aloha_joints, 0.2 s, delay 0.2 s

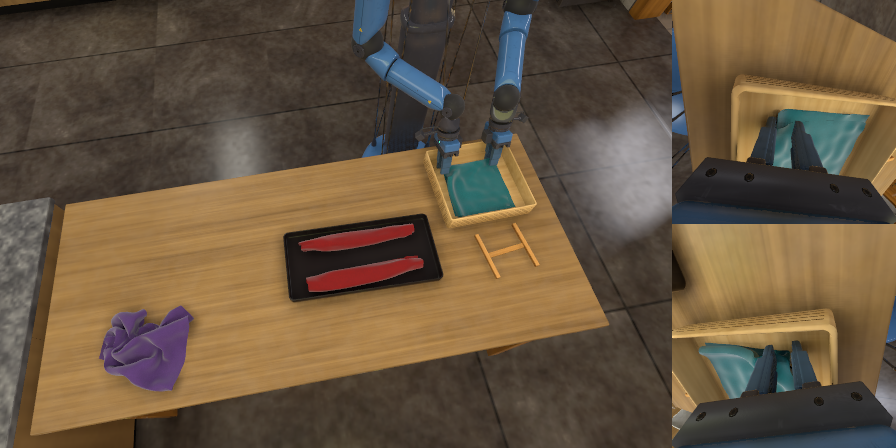R joints -44 -12 95 -13 -69 -45, 345 -23 31, 32 1 -95, -95 -4 -32, 24. L joints -21 -23 103 -9 -63 -64, 337 148 30, 32 2 -95, 95 4 32, 24. Torso joints 839. Base. Camera 1030 -471 1121, -44 5 -90, 15 99 -2
[-0.368, -0.402, 1.793, -0.150, -1.093, -1.111, 0.25, -0.776, -0.211, 1.651, -0.236, -1.203, -0.780, 0.25, 0.839, 0.000, 0.000, 0.000]

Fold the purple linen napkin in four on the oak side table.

[-0.340, -0.371, 1.793, -0.102, -1.194, -1.161, 0.25, -0.741, -0.186, 1.650, -0.166, -1.276, -0.841, 0.25, 0.839, 0.000, 0.000, 0.000]
